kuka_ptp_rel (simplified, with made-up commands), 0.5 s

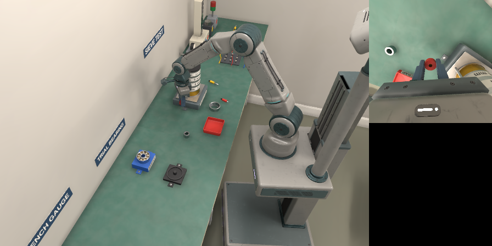R joints 29 31 1 102 -1 47 -47, 511 -237 904, 0 0 -100, 34 -94 0, 26. Torso joints 482. Base. Camera 430 909 1927, 4 -70 -71, -100 -5 -1

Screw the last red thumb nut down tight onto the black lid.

PTP_REL {A1 11.37, A2 -5.75, A3 10.94, A4 -8.63, A5 -4.58, A6 14.93, A7 -47.36}
GRIP(16.6)
